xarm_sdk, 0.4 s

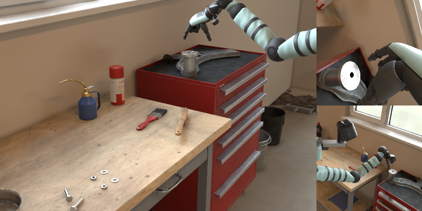R 728 242 269, 38 -24 -89, 65 76 7, 72, tips 15 -13 123, 26 105 125, 5 44 73, -11 41 64, -27 38 58. Base. Camera -931 1212 677, 85 -39 -37, -42 -91 -1
arm.set_servo_cartesian([727.6, 241.7, 268.9, 175.2, 26.4, 137.1])
arm.set_gripper_position(639)
arm.move_thumb(14.7, -13.1, 122.7)
arm.move_index(25.8, 104.6, 124.6)
arm.move_middle(5.0, 43.6, 73.0)
arm.move_ring(-11.4, 40.7, 64.3)
arm.move_little(-27.2, 38.2, 58.0)
base.move(0.0, 0.0, 0.0)

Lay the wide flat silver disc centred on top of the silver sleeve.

arm.set_servo_cartesian([710.6, 235.0, 278.8, 175.7, 26.1, 135.3])
arm.set_gripper_position(635)
arm.move_thumb(15.1, -12.8, 123.5)
arm.move_index(26.1, 104.8, 124.5)
arm.move_middle(5.0, 43.7, 73.7)
arm.move_ring(-11.5, 39.7, 65.7)
arm.move_little(-27.4, 37.9, 58.8)
base.move(-0.1, 0.1, 0.0)
